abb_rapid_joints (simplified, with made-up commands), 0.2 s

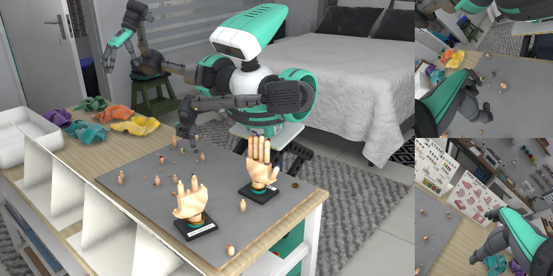R joints 118 63 -49 104 -96 112 -144, 461 -302 1193, 0 -1 -100, 100 0 0, 96, tips 15 -12 123, 21 106 124, 4 106 125, -13 107 122, -28 104 102. L joints 125 27 -108 110 138 -53 -59, 361 -59 904, 0 1 -100, 54 84 0, 28, tips 16 -17 107, 16 -76 108, 6 -44 74, -10 -40 66, -21 -39 60. Torso joints 162. Base. Camera 1127 875 1512, -60 -67 -44, -72 69 -6
T_ROB_R: MoveAbsJ [118.2,63.0,-49.4,103.8,-95.6,112.4,-144.2], v10, fine, tool0;
T_ROB_R: g_MoveTo 96.0;
T_ROB_R: Set_thumb [14.9,-12.0,123.1];
T_ROB_R: Set_index [21.1,105.6,124.2];
T_ROB_R: Set_middle [3.9,106.3,125.3];
T_ROB_R: Set_ring [-12.5,106.7,121.6];
T_ROB_R: Set_little [-28.2,104.4,102.2];
T_ROB_L: MoveAbsJ [125.3,26.7,-108.2,109.6,137.8,-53.1,-58.5], v10, fine, tool0;
T_ROB_L: g_MoveTo 27.6;
T_ROB_L: Set_thumb [15.8,-17.3,106.7];
T_ROB_L: Set_index [16.2,-76.2,107.7];
T_ROB_L: Set_middle [6.2,-43.6,74.3];
T_ROB_L: Set_ring [-10.0,-40.2,66.3];
T_ROB_L: Set_little [-21.3,-39.1,59.7];
Set_torso [161.6];
Set_base [0.0,0.0,0.0];

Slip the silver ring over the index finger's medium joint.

T_ROB_R: MoveAbsJ [118.4,62.9,-49.4,103.6,-95.6,112.5,-144.2], v10, fine, tool0;
T_ROB_L: MoveAbsJ [124.2,19.4,-107.7,110.4,137.4,-49.3,-58.2], v300, fine, tool0;
T_ROB_L: g_MoveTo 27.8;
T_ROB_L: Set_thumb [15.8,-17.8,106.3];
T_ROB_L: Set_index [16.2,-76.2,107.8];
T_ROB_L: Set_middle [6.2,-43.6,74.4];
T_ROB_L: Set_ring [-10.0,-40.2,66.4];
T_ROB_L: Set_little [-21.5,-39.5,59.0];
Set_torso [160.6];
